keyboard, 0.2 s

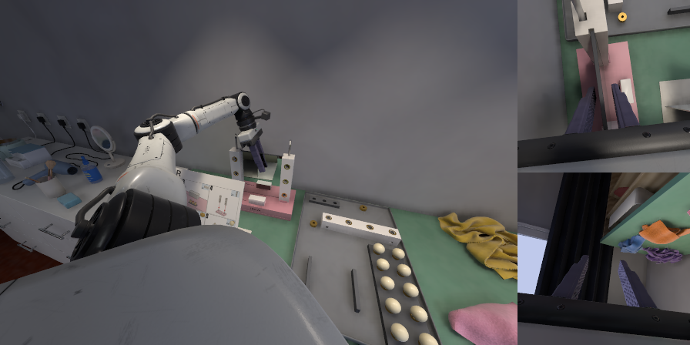R 545 333 -177, 87 50 -2, 2 0 100, 56. L 18 379 626, 33 94 -10, -28 0 -96, 30. Base. Head 65 33. Camera 567, 0 55 84, 100 0 0

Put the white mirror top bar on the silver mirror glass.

L> a5 r12 w1
